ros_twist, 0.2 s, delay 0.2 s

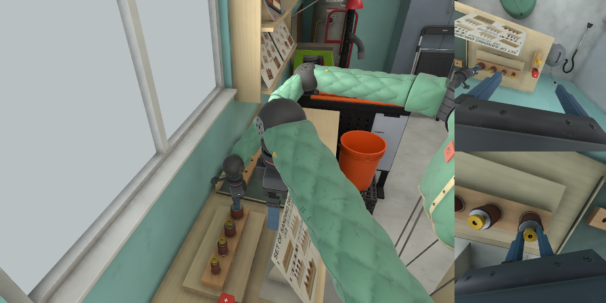R 823 -59 147, -1 0 -100, 43 -90 0, 26. L 619 319 583, 0 0 -100, 0 100 0, 110. Base. Camera 581 770 1058, 25 -77 -59, -96 -26 -6

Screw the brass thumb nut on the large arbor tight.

right_twist: {linear: {x: 0.000, y: 0.000, z: 0.000}, angular: {x: 0.01, y: 0.01, z: -2.04}}
right_gripper: {position: 0.000}
left_twist: {linear: {x: 0.000, y: 0.000, z: 0.000}, angular: {x: 0.00, y: 0.00, z: 0.00}}
left_gripper: {position: 0.110}
cmd_vel: {linear: {x: 0.000, y: 0.000}, angular: {z: 0.00}}
